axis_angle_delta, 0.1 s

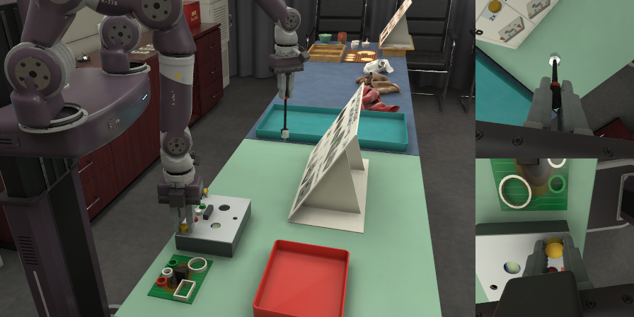R 288 -124 867, -1 0 -100, -100 -5 1, 23. L 497 358 1037, 0 0 -100, -89 -45 0, 13. Base. Camera 558 -917 1451, -15 88 -45, 99 15 -3

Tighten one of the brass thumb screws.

right position: 0.0 0.0 0.0; rotation: -0.02 0.01 -1.00 29.9; gripper: 0.0
left position: -0.1 0.0 0.1; rotation: 0.10 -0.78 -0.62 0.1; gripper: 0.0
base: 0.0 0.0 0.0
